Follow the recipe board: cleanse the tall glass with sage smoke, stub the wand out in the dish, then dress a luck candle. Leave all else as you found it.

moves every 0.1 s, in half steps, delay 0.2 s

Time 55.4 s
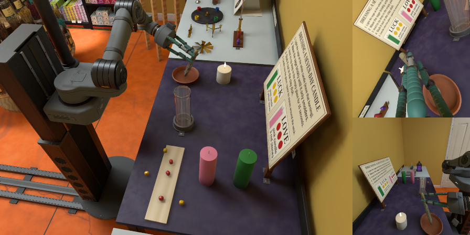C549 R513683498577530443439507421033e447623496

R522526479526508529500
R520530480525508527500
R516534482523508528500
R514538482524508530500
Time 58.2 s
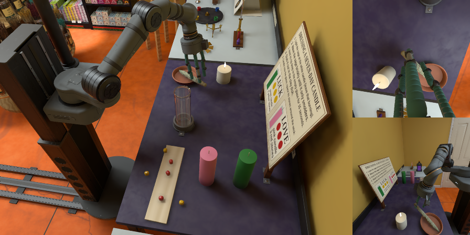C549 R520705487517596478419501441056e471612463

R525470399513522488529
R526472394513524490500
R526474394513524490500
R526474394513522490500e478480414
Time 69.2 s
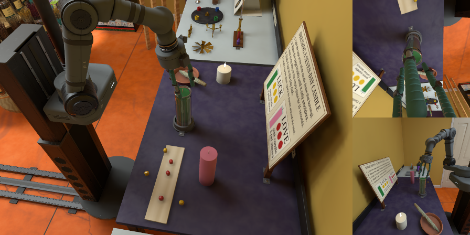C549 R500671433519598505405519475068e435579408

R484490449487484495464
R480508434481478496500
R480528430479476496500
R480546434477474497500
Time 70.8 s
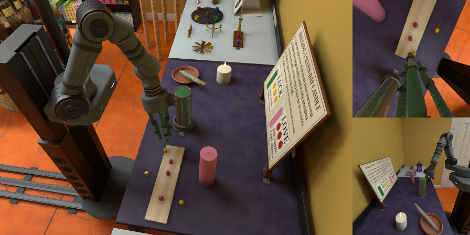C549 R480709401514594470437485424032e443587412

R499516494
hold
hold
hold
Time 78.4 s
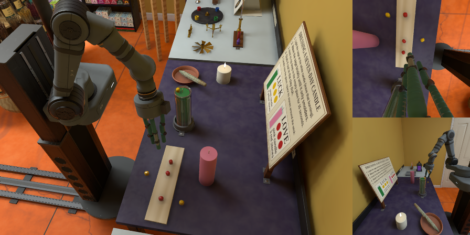C549 R475697387508596474417492444032e433581400

R464548468494506503500
R475540477496504500500
R486530485496502500500
R495520491
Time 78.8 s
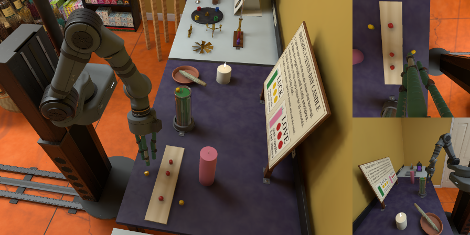C549 R464711377501594467414484451032e439588399

R497512494
hold
hold
hold
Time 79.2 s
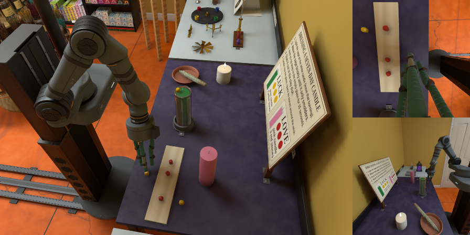C549 R462716374500594466414483452032e440592398

R500512496
R499526490
R499530488
R499526490
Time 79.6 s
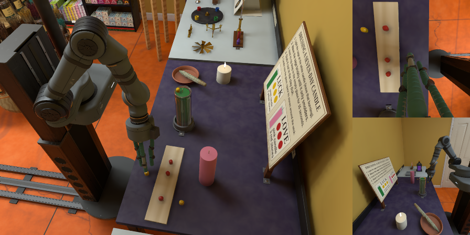C549 R462717374501594466414483452032e441593398

R499522492
R499516494
R500508498
R502506498
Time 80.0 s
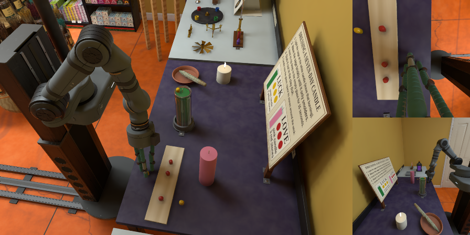C549 R462723372500594466414483452032e443598397

R502506498500500500490
R502506498500500500490
R502506498500500500490
R502506498500500500482
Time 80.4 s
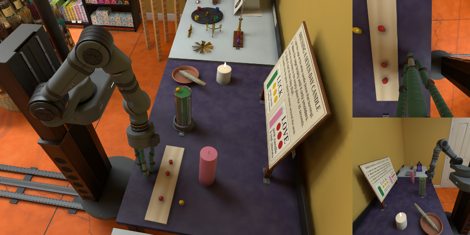C549 R462724372500594466414483452031e443598397

hold
hold
hold
R502502498500500500493
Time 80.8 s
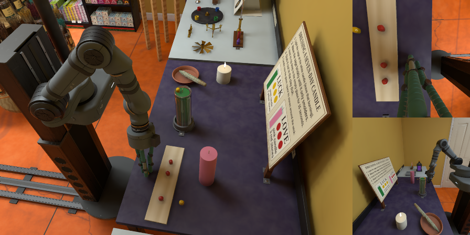C549 R462724372500594466414483452017e443598397

hold
hold
hold
R500488504
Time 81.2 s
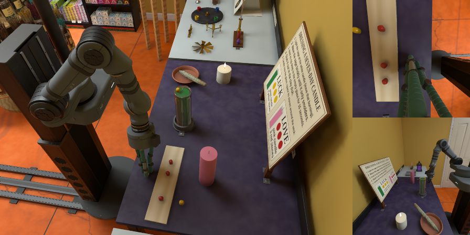C549 R462724372500594466414483452017e444599396

R503472512500498498500
R511456523502496496500
R516442534505494493500
R529432545509490491500
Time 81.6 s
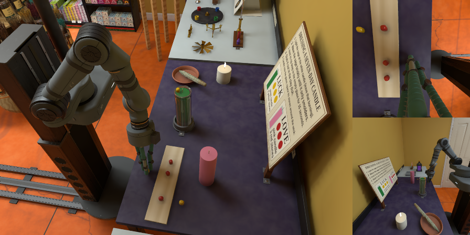C549 R462720373502594466414484451017e442596397

R540428552511486491500e450450506
R547426557511484489500
R548426563511484489500
R548428563509486493500
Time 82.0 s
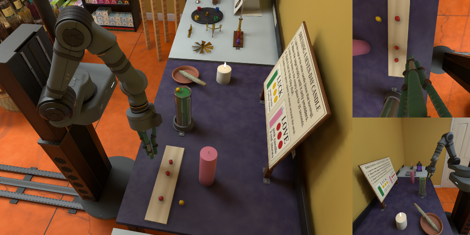C549 R470705383511596473418494443017e433585399

R550430563509488495500
R550428563508488499500
R548426563508490503500
R546430563509490507500
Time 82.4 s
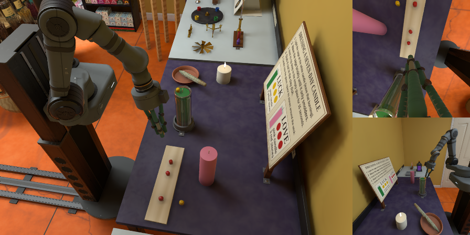C549 R479692395519596480423502436017e424578400

R546432565509490511500
R548438569510488513500
R548446571512488515500
R544460569512490517500
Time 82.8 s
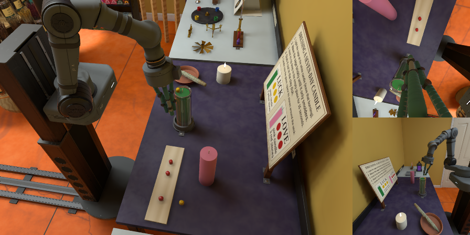C549 R488676408516598488428503430017e426577402

R539474562510492515500
R532490553507494511500
R525500541505496509500
R517508526505498506500
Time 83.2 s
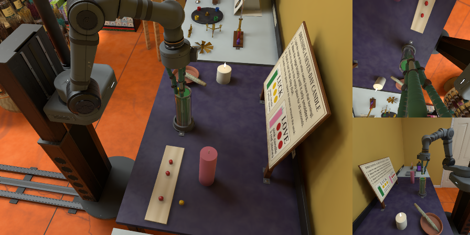C549 R499667424504600497434501425016e439579408

R510512513
R505508506502498500500
R500502502
R500500500500500500500
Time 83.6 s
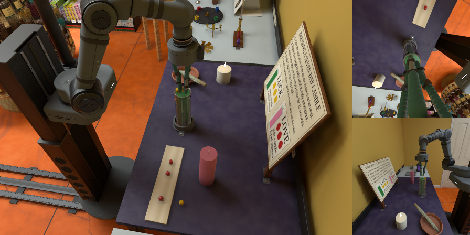C549 R502668429500600500435500424017e447581412

hold
R500502500500502500500
R500508500500508500500
R498514500500514500500
R498516500500514500500
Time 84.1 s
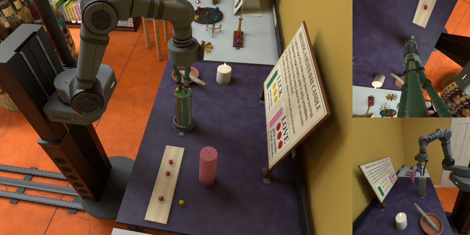C549 R502668429500600500435500424017e447581412

R500514498500512500500
R500514498
R500514500500502500510
R500508500500502500506
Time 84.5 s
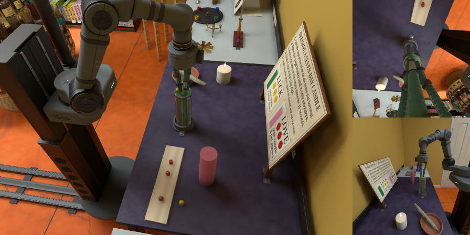C549 R502672429500600500428500431017e448582412

R500502500
hold
hold
hold
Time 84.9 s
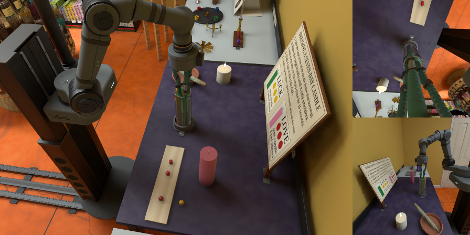C549 R502673429500600500427500432023e448582412

R500486500
R500472496
R500472482498500496500
R500482462495500493509
R501500436493502489500
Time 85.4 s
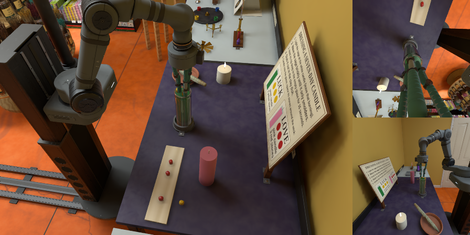C549 R502670428500600500427500432023e447581412

R500518415490504487500
R499532405490506485500
R497542404490506485500
R495548406490506485500
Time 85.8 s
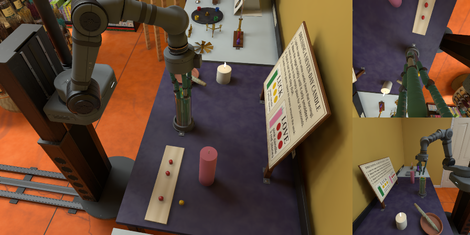C549 R502669418506600496426502432032e441580407

R493552406490504487500e482510468
R493554408491504491500
R491556408493506495500
R494556410494506499500
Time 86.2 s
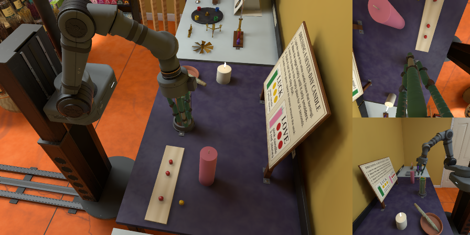C549 R501680395518598487424505435032e436580400

R491556408494506503500
R491554408494508505500
R491554408495508509500
R493554408493508511500
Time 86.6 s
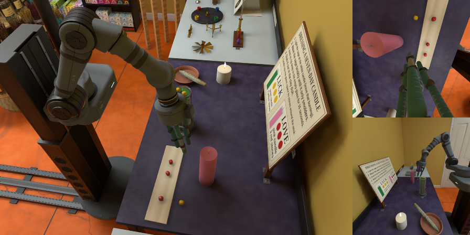C549 R499693376518597482421503438032e439584393

R496554412493508513500
R495550422495506511500
R496546430495504511500
R498540446495504509500
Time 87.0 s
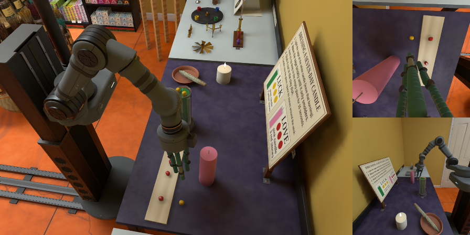C549 R497704357509597479418495443032e449592384

R498536462
R499528478498502502500
R499520488
R501510494498500500500
